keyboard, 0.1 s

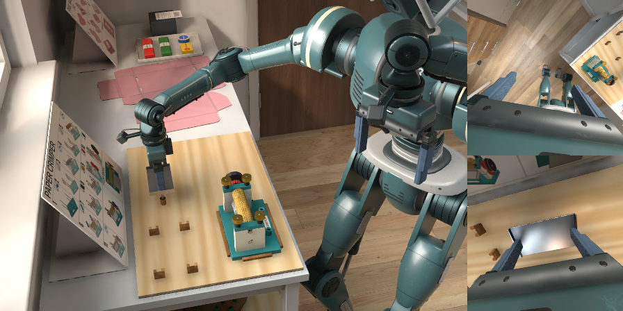R -244 989 1288, 1 100 0, -19 0 98, 96. L 238 587 789, 0 100 0, -66 0 75, 110. Base. Camera 1065, -2 58 81, 100 4 0

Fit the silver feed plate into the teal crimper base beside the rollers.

R> d14 r13 s7 z3
